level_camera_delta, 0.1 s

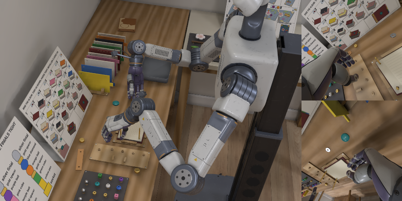R -18 1239 1438, 1 27 -96, -2 96 26, 7, tips 15 36 123, 22 59 125, 4 59 125, -13 59 122, -28 60 109. L -70 1230 1170, 0 100 0, 99 0 -17, 31, tips 15 -24 125, 21 -70 126, 4 -70 126, -12 -70 122, -28 -72 110. Base. Camera 1325, 4 66 75, 100 -6 0

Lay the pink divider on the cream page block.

R501489524501521523501t500499501i500499500m500500500r501500500l500501500 L500500500500500500499t500500500i500501500m500500500r500500500l500500500 B500500500
